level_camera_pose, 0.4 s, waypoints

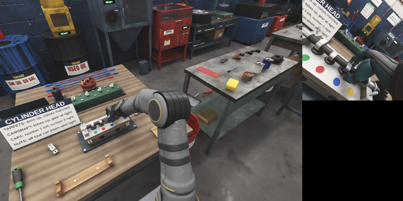R -224 603 558, -21 97 9, -52 -19 83, 36, tips 12 15 104, 20 63 105, 5 63 105. Base. Camera 696, 0 65 76, 100 0 0
R444651389479597509448481583036t500500500i500500500m500500500 B500500500

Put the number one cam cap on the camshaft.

R444647389479597509448481583043t500494500i500506500m500506500
